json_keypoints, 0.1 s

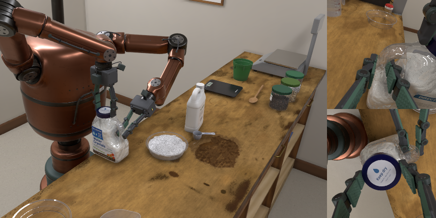R 394 -130 213, 0 0 -100, 100 -3 0, 72. L 480 -122 129, 1 -91 -42, -100 -1 -1, 20. Camera 1224 -1021 881, -46 75 -48, 84 55 5
{"right": {"points": [394.4, -130.1, 333.2, 348.2, -128.9, 213.3, 440.5, -131.5, 213.2]}, "left": {"points": [478.5, -12.7, 179.6, 460.1, -121.8, 129.0, 499.9, -121.5, 129.5]}}

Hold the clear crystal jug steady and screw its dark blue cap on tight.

{"right": {"points": [393.8, -130.6, 331.0, 352.9, -121.8, 211.1, 434.4, -139.4, 211.0]}, "left": {"points": [478.6, -12.7, 180.4, 469.7, -121.7, 130.0, 490.0, -121.5, 130.0]}}
